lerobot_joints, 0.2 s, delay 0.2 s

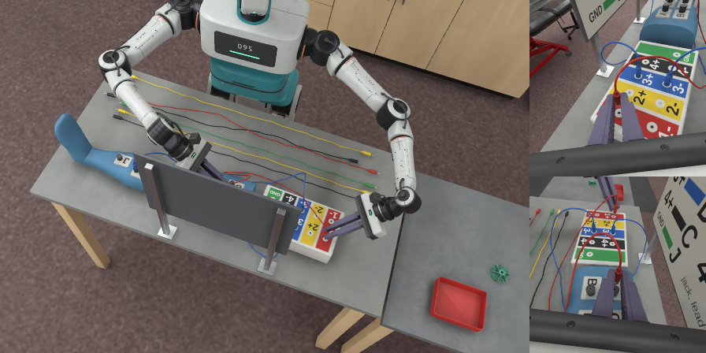R joints 88 25 -83 79 -65 50 -36, 568 73 177, 13 78 -62, 98 -17 0, 11. L joints 71 62 -64 52 -52 79 -79, 588 404 118, 35 -70 -62, -89 -45 0, 11. Torso joints 312. Base. Camera 1198 262 1449, -48 -6 -87, -26 96 8
{"right_j1.pos": 88.0, "right_j2.pos": 25.2, "right_j3.pos": -83.2, "right_j4.pos": 78.8, "right_j5.pos": -65.3, "right_j6.pos": 50.1, "right_j7.pos": -35.6, "right_grip.pos": 8, "left_j1.pos": 71.5, "left_j2.pos": 61.6, "left_j3.pos": -64.5, "left_j4.pos": 52.0, "left_j5.pos": -51.9, "left_j6.pos": 79.4, "left_j7.pos": -79.1, "left_grip.pos": 8, "t1.pos": 312.3, "forward.pos": 0.0, "left.pos": 0.0, "turn_left.pos": 0.0}

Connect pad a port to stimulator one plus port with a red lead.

{"right_j1.pos": 87.4, "right_j2.pos": 25.9, "right_j3.pos": -82.8, "right_j4.pos": 79.2, "right_j5.pos": -64.9, "right_j6.pos": 50.3, "right_j7.pos": -36.8, "right_grip.pos": 0, "left_j1.pos": 71.7, "left_j2.pos": 61.5, "left_j3.pos": -64.5, "left_j4.pos": 51.2, "left_j5.pos": -52.0, "left_j6.pos": 80.0, "left_j7.pos": -79.6, "left_grip.pos": 0, "t1.pos": 312.2, "forward.pos": 0.0, "left.pos": 0.0, "turn_left.pos": 0.0}
